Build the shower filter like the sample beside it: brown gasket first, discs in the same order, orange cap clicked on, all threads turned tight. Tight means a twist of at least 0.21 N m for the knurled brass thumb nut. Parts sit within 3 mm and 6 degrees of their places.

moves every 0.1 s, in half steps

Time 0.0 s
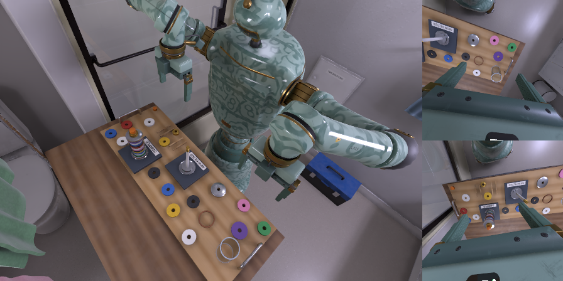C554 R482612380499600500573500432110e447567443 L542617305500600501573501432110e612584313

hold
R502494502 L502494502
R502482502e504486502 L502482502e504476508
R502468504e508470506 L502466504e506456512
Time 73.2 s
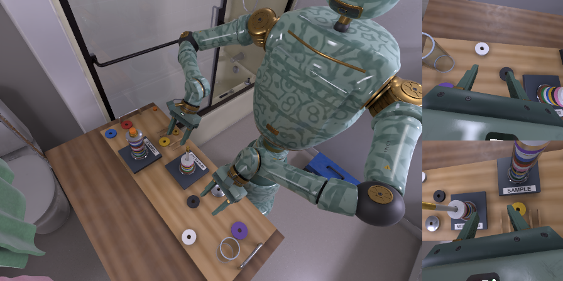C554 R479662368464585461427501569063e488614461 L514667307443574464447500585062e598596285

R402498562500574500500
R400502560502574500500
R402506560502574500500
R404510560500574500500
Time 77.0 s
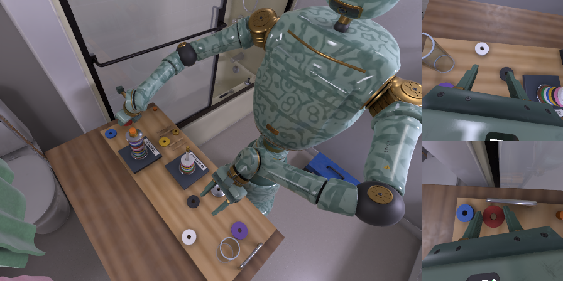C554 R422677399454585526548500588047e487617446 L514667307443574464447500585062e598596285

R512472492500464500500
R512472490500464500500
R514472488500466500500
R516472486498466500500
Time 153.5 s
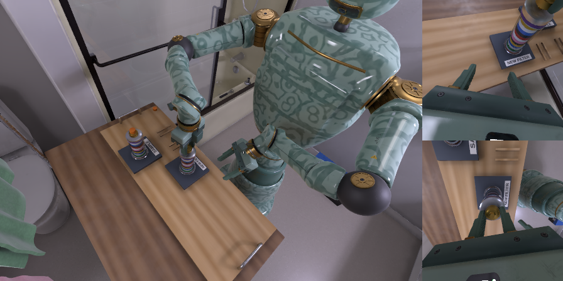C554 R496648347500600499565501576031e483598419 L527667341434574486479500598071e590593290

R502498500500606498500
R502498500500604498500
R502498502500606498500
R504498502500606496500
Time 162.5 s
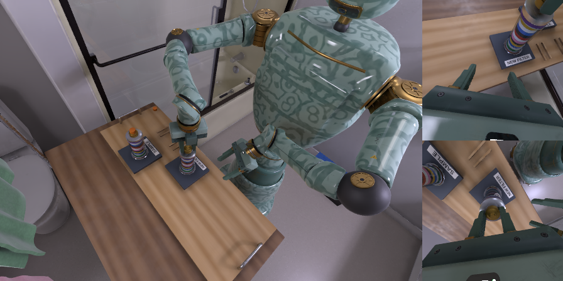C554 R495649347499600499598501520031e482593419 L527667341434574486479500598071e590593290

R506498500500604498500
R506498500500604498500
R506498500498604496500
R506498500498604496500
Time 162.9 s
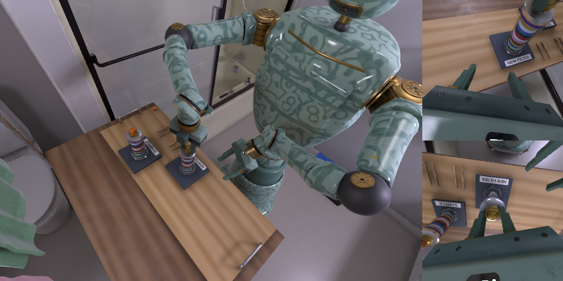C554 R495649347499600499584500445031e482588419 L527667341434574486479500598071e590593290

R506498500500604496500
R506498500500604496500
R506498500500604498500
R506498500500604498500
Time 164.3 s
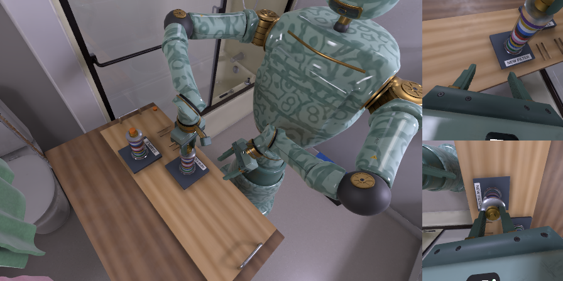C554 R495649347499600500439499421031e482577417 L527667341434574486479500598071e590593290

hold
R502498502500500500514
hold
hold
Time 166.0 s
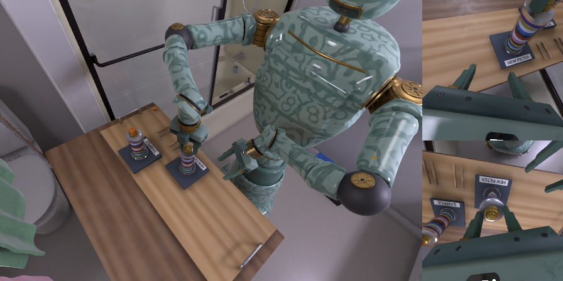C554 R496649347500600499594500465045e482589419 L527667341434574486479500598071e590593290

R502500500500398502500
R502500502500396500500e504530502
R502498502500396500500
R500498500500396502500
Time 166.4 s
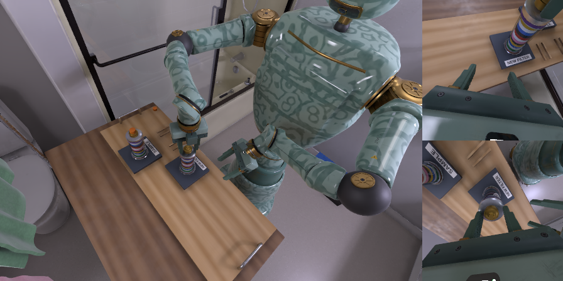C554 R496649347500600499595500532045e483595419 L527667341434574486479500598071e590593290

R500500500500396502500
R500500500500398502500
R500500500498396502500
R500500500498396502500
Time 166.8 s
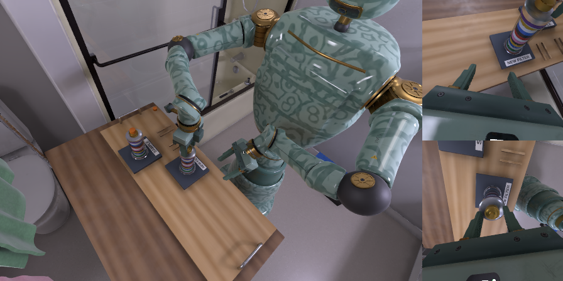C554 R496649347500600499535501594045e483599419 L527667341434574486479500598071e590593290

R502500502500398502500e508530498
R502498502500398502500
R500500500500396502500
R500500500500398502500
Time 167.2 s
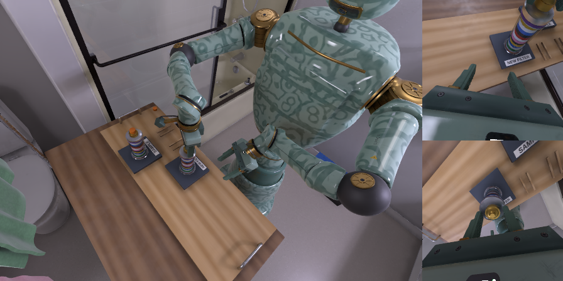C554 R496649347500600499458501591045e485605419 L527667341434574486479500598071e590593290

R500500500500396502500
R500498500500398502500
R500500502500398502500
R500498502500398502500e514530494
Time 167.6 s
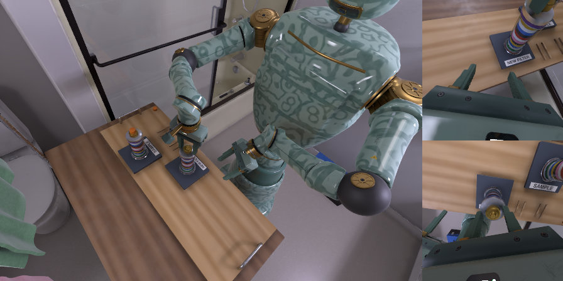C554 R496649347500600499406500535045e487609418 L527667341434574486479500598071e590593290

R502500500500396502500
R502500500500398500500
R500500502500398500500
R500500500500398502500
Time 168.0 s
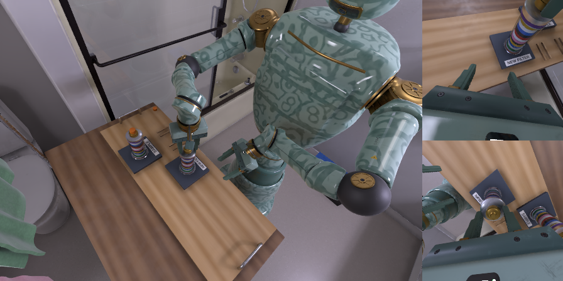C554 R496649347500600499406500467045e490615417 L528667341434574486479500598071e590593290

R502500500500400502500e518526492
R502498500500432502500
R502498500500474500500
hold
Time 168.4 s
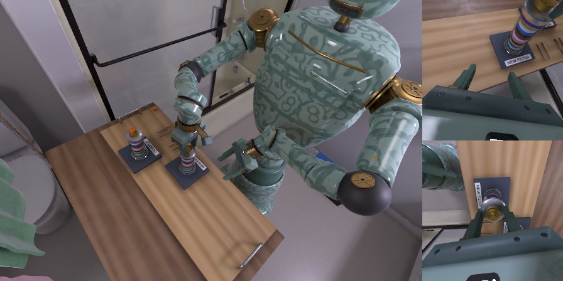C554 R496649347500600499441499419045e493619416 L528667341434574486479500598071e590593290

hold
R500500502500502500479
hold
hold
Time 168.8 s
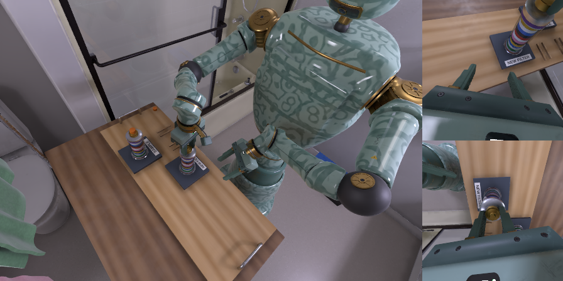C554 R496649346500600499441499419031e492619416 L527667341434574486479500598071e590593290

hold
R502500502500502500493
R502500502500536500500
R502500502500578500500
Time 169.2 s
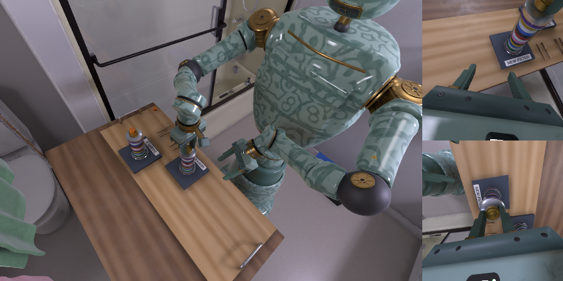C554 R496649346500600499427499432031e492618416 L527667341434574486479500598071e590593290

R502500502500598498500
R502500502500604498500e486478506
R504500502500606498500
R504500502500606498500
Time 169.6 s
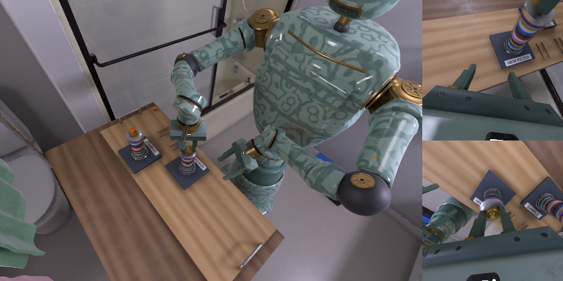C554 R496649346499600499400499503031e489613418 L527667341434574486479500598071e590593290

R504498502500604496500
R504498502500604496500
R504498502500604496500e492480502
R506498502500604496500
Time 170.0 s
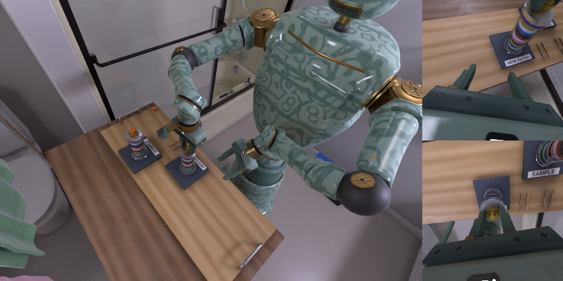C554 R495649347499600499432500573031e486607418 L527667341434574486479500598071e590593290

R506498502500604498500
R506498502500604498500
R506498502500604496500
R506498500500606496500
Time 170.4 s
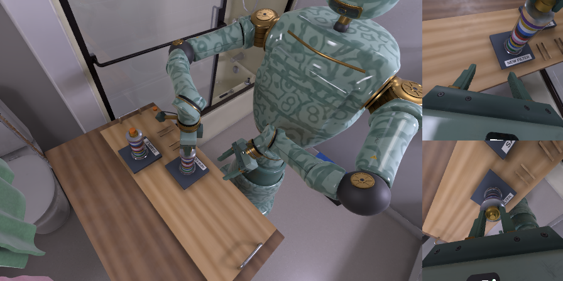C554 R495649347499600499503501600031e484602419 L527667341434574486479500598071e590593290

R506498500500606496500
R506498500498606498500e494482504
R506498500500604498500
R506498500500604496500
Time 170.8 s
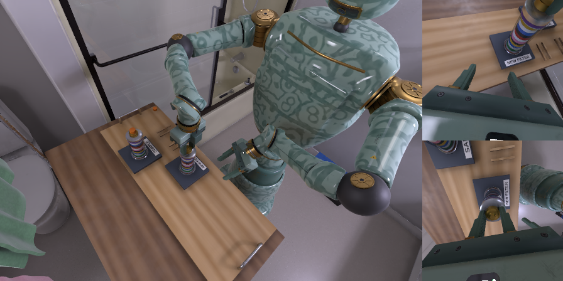C554 R495649347499600499573501568031e483597419 L527667341435574486479500598071e590593290

R506498500498604496500
R506498498500604498500
R506498498500604498500
R506498498500606496500
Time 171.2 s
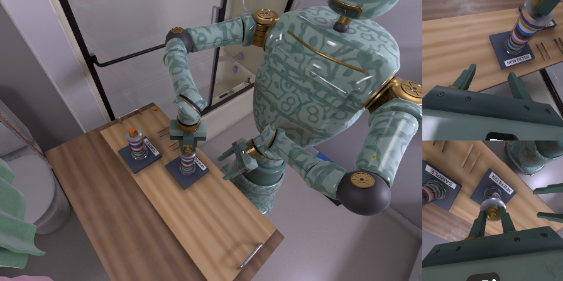C554 R495649347499600499600501496031e482592419 L527667341434574486479500598071e590593290

R506498498500604496500e498484500
R506498498498604498500
R506498498498604498500
R506498498498606496500
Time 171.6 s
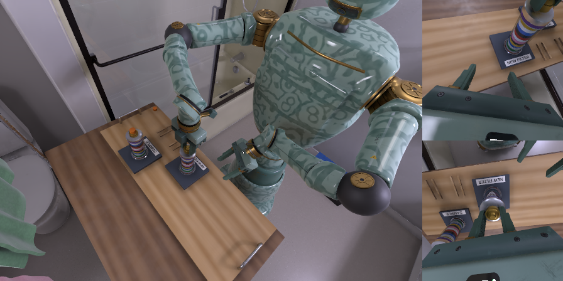C554 R495649347499600499575501434031e482587418 L527667341435574486479500598071e590593290

R506498498498606496500
R506498498498604496500
R506498498498604496500
R506498498500604498500
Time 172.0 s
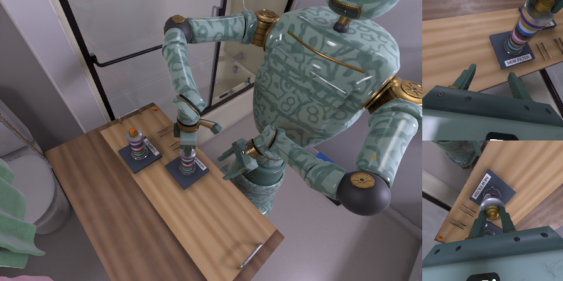C554 R495649347499600499496499400031e482582418 L527667341434574486479500598071e590593290

R506498498500604498500
R506498500498604498500
R506498500498570498500
R506498500500528498500
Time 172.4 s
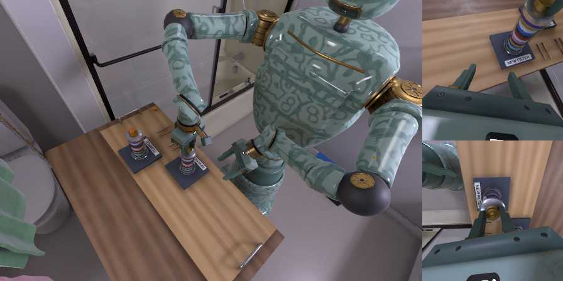C554 R495649347499600499440499420031e482577417 L527667341435574486479500598071e590593290

hold
hold
R502498500500500500500
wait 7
R502498500500500500514
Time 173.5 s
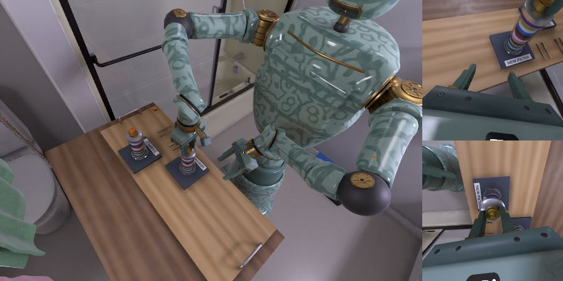C554 R495649347499600499439499421031e482577417 L527667341434574486479500598071e590593290

hold
hold
hold
R500500502500496500500
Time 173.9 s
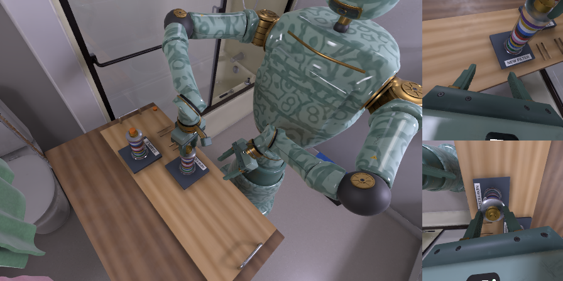C554 R496649347499600499440499420045e482577417 L527667341434574486479500598071e590593290

R502500502500460500500
R504500500500418500500
R504498500500400500500
R500498500500398500500
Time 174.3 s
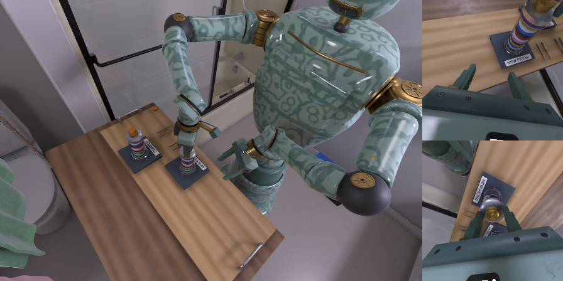C554 R496649347500600499495499400045e482580417 L527667341434574486479500598071e590593290

R500500502500396502500
R500500502498396502500
R502500500500396502500
R502500500500396502500
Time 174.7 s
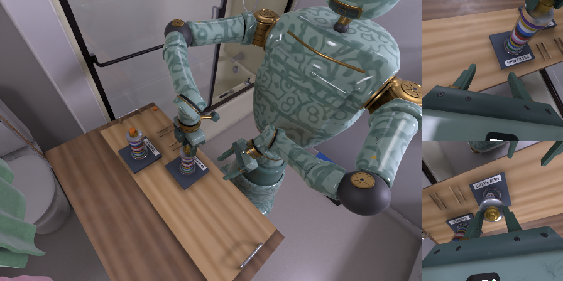C554 R496649347500600499561499421045e482585418 L527667341434574486479500598071e590593290

R500498500500396502500
R500500502500396502500
R500500502500396500500
R500500500500396500500
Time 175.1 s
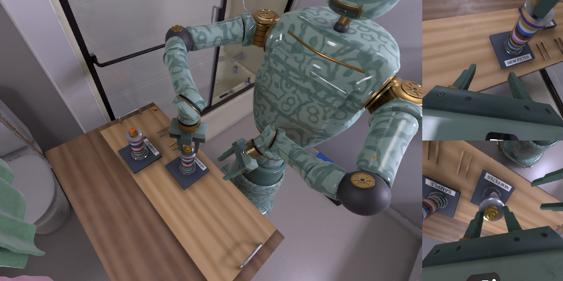C554 R496649347500600499600500498045e482590419 L527667341434574486479500598071e590593290

R502500500500396502500
R502498500500396502500e504528500
R500498500500398502500
R500500500500398502500
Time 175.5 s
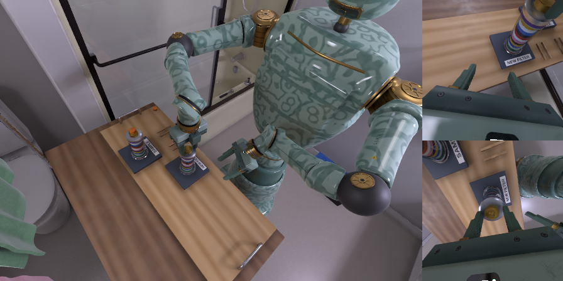C554 R496649347500600499572500569045e483596419 L527667341434574486479500598071e590593289

R500500500498396502500
R500500502498396502500
R500500502500396502500
R502500500500396502500
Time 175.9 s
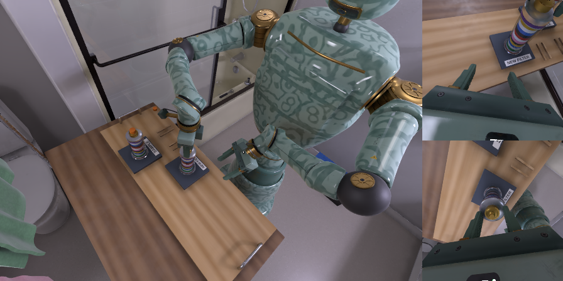C554 R496649347500600499501501600045e484600419 L527667341434574486479500598071e590593289

R502498500500396502500
R500500502500396502500e510528498
R500500502500396502500
R502500500500396502500
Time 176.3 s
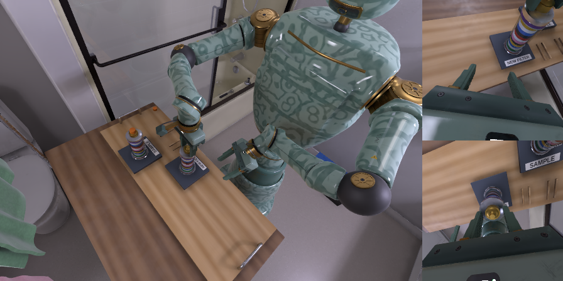C554 R496649347500600499429500571045e485606419 L527667341434574486479500598071e590593290

R502498500500396502500
R500500500500396502500
R500500500500396500500e512530496
R500500502500396500500
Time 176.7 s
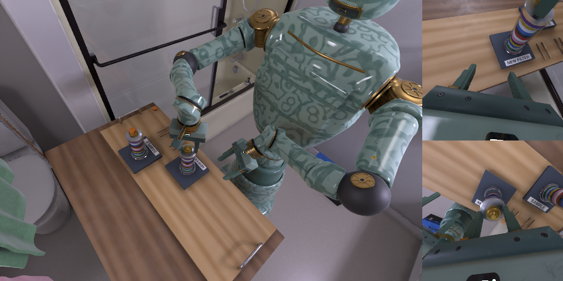C554 R496649347500600499400500499045e488611418 L528667341435574486479500598071e590593290

R500500500500396502500
R502498500500396502500
R502500502500396502500e518528494
R502500500500402500500
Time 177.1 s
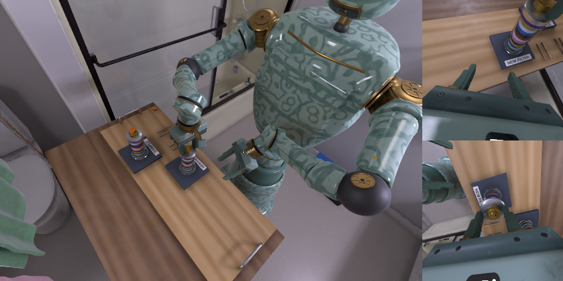C554 R496649347500600499424499435045e491617417 L527667341434574486479500598071e590593290

R500500500500438500500
R500498500500476502500
hold
hold
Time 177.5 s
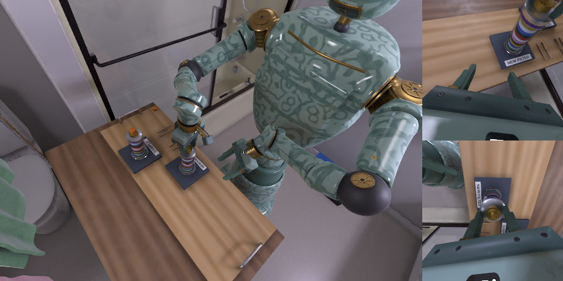C554 R496649347500600499446499416045e492618416 L527667341434574486479500598071e590593290

R500500502500502500480
hold
hold
hold
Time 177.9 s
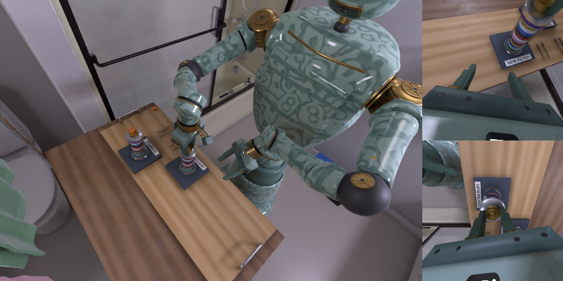C554 R496649347499600499445499416031e492618416 L527667341434574486479500598071e590593290

R502500502500504500500
R502500502500540498492
R502500502500580498500
R502500502500600498500e486478506
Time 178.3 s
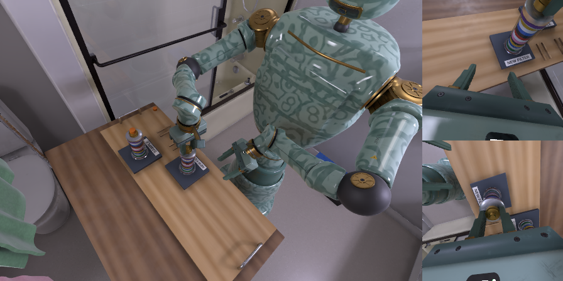C554 R496649347500600499417499444031e491616417 L527667341434574486479500598071e590593290

R504500502500606498500
R504500502500606498500
R504500502500604498500
R504500502502606496500
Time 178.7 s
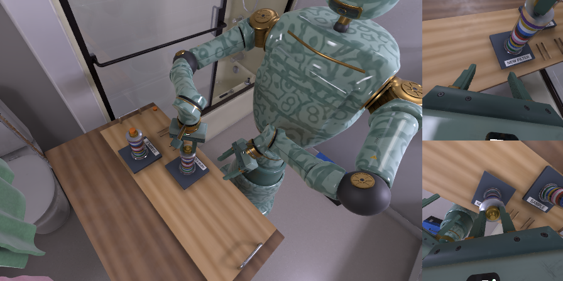C554 R496649347499600498402499520031e487611418 L527667341434574486479500598071e590593290

R504498502502606496500e490478502
R504498502500606498500
R504498502500606498500
R504498502500606496500
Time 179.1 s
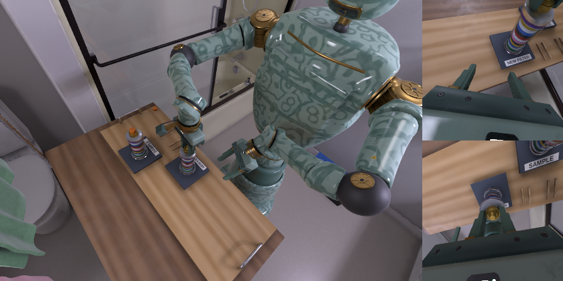C554 R496650347499600499446500584031e485605419 L527667341434574486479500598071e590593290

R506498500500604496500
R506498500500606498500
R506498500498606498500e494482502
R506498500498606498500
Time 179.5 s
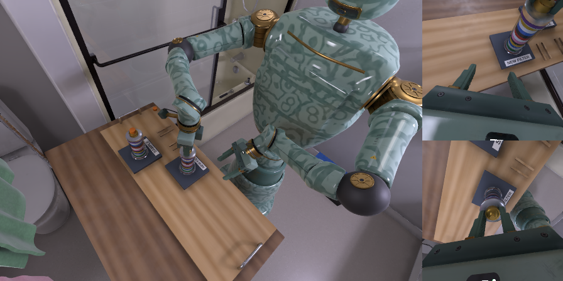C554 R495650347499600499512501599031e484600419 L527667341435574486479500598071e590593290

R506498500498606496500
R506498500498606496500
R506498500500606496500
R506498500500606498500
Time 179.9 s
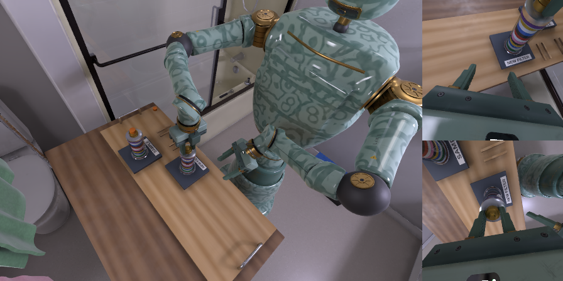C554 R495650347499600499585501553031e482595419 L527667341434574486479500598071e590593289

R506498500500606498500
R506498500500606496500
R506498500500604496500
R506498500500608496500e500486496
